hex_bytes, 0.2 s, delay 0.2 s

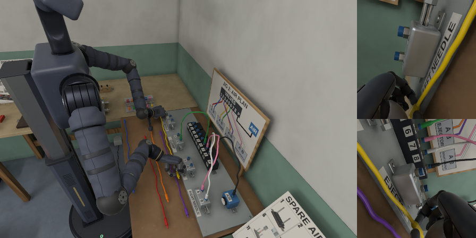R 34 806 546, 34 78 -53, 94 -22 28, 1, tips 18 34 106, 19 56 108, 7 45 63, -10 43 56, -22 42 51. L -91 831 1048, -2 75 66, -93 22 -28, 2, tips 17 -33 106, 19 -56 107, 7 -43 71, -10 -41 63, -22 -40 57. Base. Camera 843, 3 63 78, 100 -4 0

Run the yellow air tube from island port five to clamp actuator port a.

7D880E7B182490482DFFF8068147EC8067EC7E68008008008008008008098007F07A67D87747D290D7DCFFF8057BE7D980C83D7CA8008007F38008007F380A7F87F2800800800
